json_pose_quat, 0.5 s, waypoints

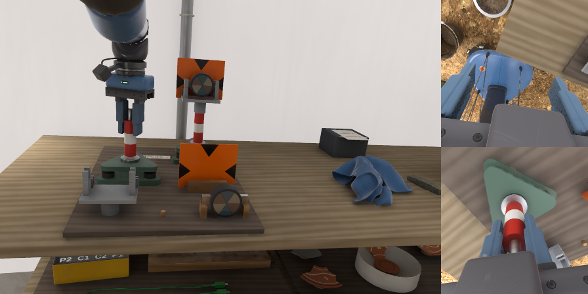R 663 -352 134, 0 -1 -100, -59 -80 0, 26. L 530 -45 226, 0 0 -100, 0 -100 0, 94. Base. Camera -124 -232 348, 87 -39 -30, -38 -92 8
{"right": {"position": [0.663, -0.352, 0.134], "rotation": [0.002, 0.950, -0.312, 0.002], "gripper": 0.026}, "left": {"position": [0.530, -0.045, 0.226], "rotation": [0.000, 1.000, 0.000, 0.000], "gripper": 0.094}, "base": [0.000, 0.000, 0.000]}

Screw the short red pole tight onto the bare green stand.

{"right": {"position": [0.663, -0.352, 0.131], "rotation": [-0.002, 0.661, -0.750, -0.004], "gripper": 0.016}, "left": {"position": [0.530, -0.046, 0.225]}}
